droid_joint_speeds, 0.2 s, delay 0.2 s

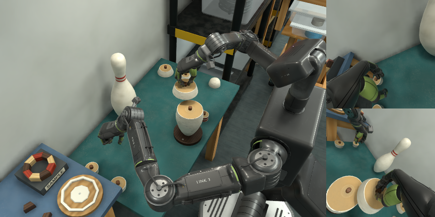R joints 84 40 -59 120 -110 93 -131, 444 -98 257, 0 0 -100, 91 41 0, 7, tips 15 35 124, 24 57 125, 7 58 125, -10 43 56, -22 42 51. L joints 82 43 -77 90 52 -79 62, 606 235 144, 0 0 -100, -97 -25 0, 34, tips 15 -22 124, 24 -71 125, 6 -71 125, -10 -40 66, -21 -39 59. Torso joints 279. Base. Camera 78 777 1128, 32 -59 -74, -88 -47 -1

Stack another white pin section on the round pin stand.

[0.06, -0.22, -0.06, 0.16, -0.03, 0.11, 0.32, 1.00, 0.000, 0.000, 0.000, 0.000, 0.000, 0.000, 0.000, 0.000, 0.000, 0.000, 0.000, 0.000, 0.000, 0.000, 0.000, -0.04, -0.08, 0.02, -0.38, -0.01, 0.15, -0.13, 0.64, 0.000, 0.000, 0.000, 0.000, 0.000, 0.000, 0.000, 0.000, 0.000, 0.000, 0.000, 0.000, 0.000, 0.000, 0.000, 0.000, 0.000, 0.000, 0.00]
